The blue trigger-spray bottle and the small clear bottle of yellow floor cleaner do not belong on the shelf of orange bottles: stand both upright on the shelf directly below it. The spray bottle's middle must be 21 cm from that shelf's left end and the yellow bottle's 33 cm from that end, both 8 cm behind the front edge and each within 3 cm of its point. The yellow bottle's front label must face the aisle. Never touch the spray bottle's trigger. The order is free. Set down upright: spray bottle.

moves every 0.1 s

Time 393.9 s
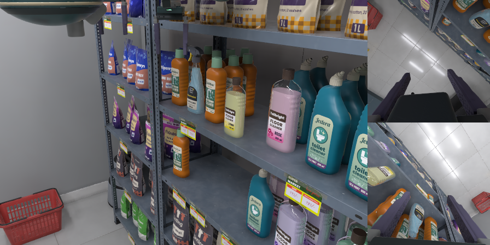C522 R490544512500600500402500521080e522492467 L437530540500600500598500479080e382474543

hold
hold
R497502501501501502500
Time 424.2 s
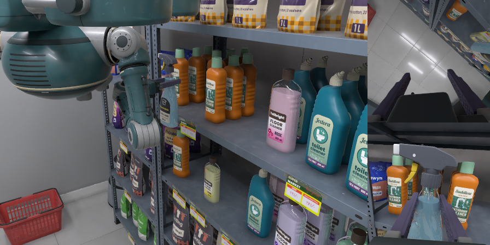C522 R492573538570500571571500430043e473587447 L437583540500600500598500479080e382525544

R500526500e500522499 L500526500e500525500
R500522501e500522500 L501523501e500523500
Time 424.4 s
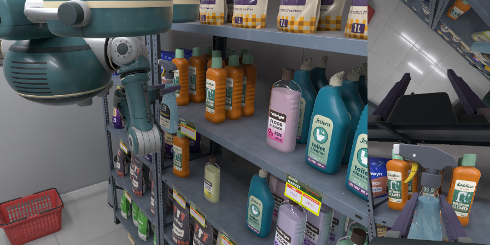C522 R492579538570500571571500430043e473592446 L437588540500600500598500479080e382530544

R501521501e500522501 L501521501e500522500
R501521500e500522500 L500522500e500522500
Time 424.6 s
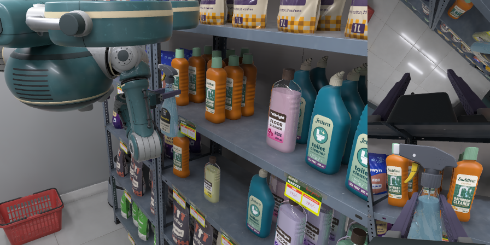C522 R492583538570500571571500430043e473596447 L437592540500600500598500479080e382535544

R500521500e500523500 L500522500e500522500
R500521500e499523500 L500522500e500522500
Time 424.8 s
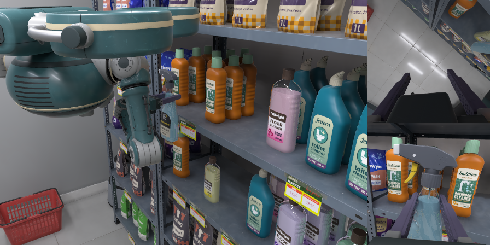C522 R492588538570500571571500430043e473601446 L437597540500600500598500479080e382539544

R500520500e499523501 L500521501e500522500
R500521500e500523500 L500521500e500522500
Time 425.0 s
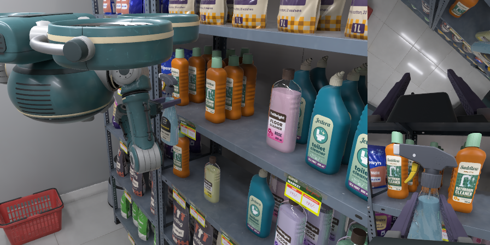C522 R492592538570500571571500430043e473605446 L437601540500600500598500479080e382543544

R500522500e500523500 L500522500e500523500
R500522500e500523500 L500523500e500523500
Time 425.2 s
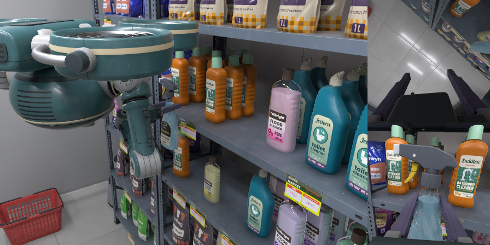C522 R492597538570500571571500430043e473610446 L437606540500600500598500479080e382548544

R500520500e500523501 L500522500e500522500
R500516500e499523502 L500518501e500520500
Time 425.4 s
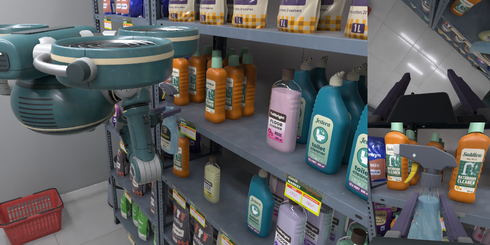C522 R492601538570501571571500430043e473614446 L437610540500600500598500479080e382553544

R501510500e499518502 L501511501e501513500
R501503500501500500500 L501504500
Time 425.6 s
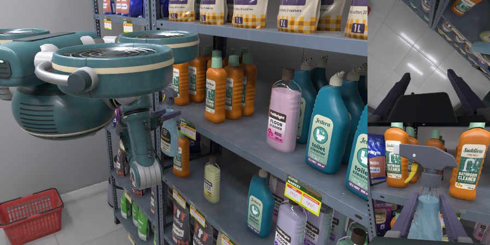C522 R492603538570501571571500430043e473618447 L437612540500600500598500479080e382556544

hold
R500499501
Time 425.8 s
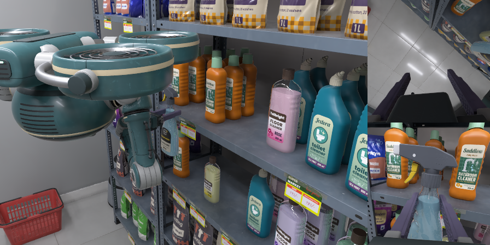C522 R492602538570500571571500430043e473619447 L437612540500600500598500479080e382556543

hold
hold
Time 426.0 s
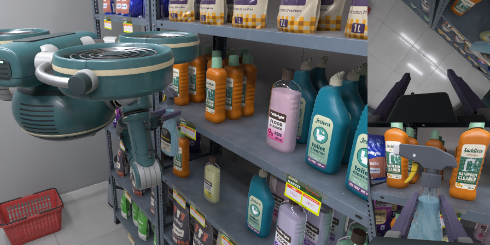C522 R492603538570500571571500430043e473619447 L437612540500600500598500479080e382556543

R500515499
R500532498
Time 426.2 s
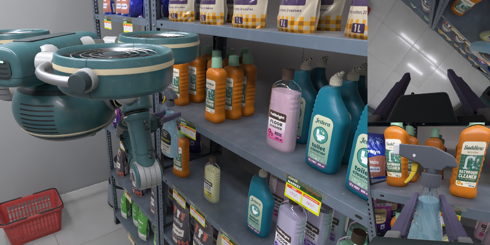C522 R492606538570500571571501430044e473619446 L437612540500600500598500479080e382556543

R499545498500499500500
R499549498
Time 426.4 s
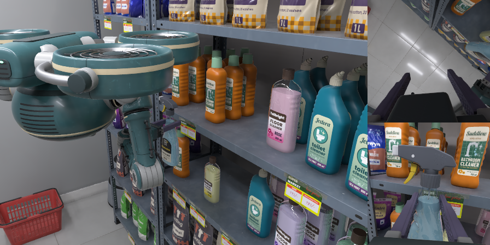C522 R492616537569499572572501431043e474618444 L437612540500600500598500479080e382556543

R499553498499499500500
R500554497
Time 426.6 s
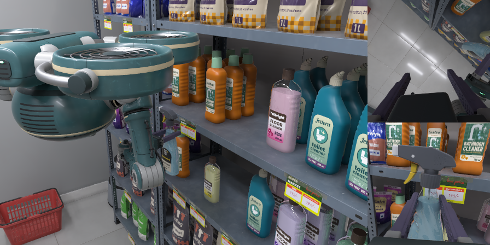C522 R492626537569499572572500431043e474618444 L437612540500600500598500479080e382556543

R500552497499499501500
R500547498
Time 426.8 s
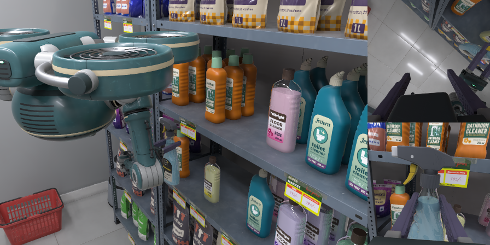C522 R492637536568499573573500432043e474618445 L437612540500600500598500479080e382556543

R500540499
R500534500499499500500
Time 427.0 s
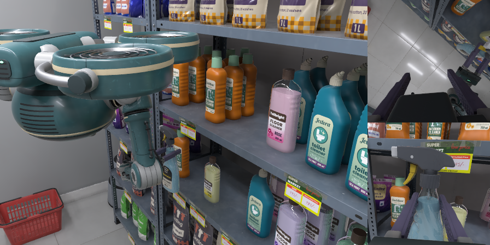C522 R492643536568500573573500432043e473619448 L437612540500600500598500479080e382556543

R503530502
R506527505
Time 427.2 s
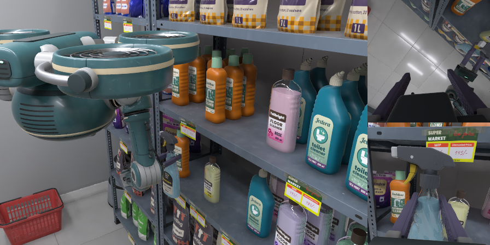C522 R492651537568500574574499432043e472620450 L437612540500600500598500479080e382556543

R511521511
R515515516
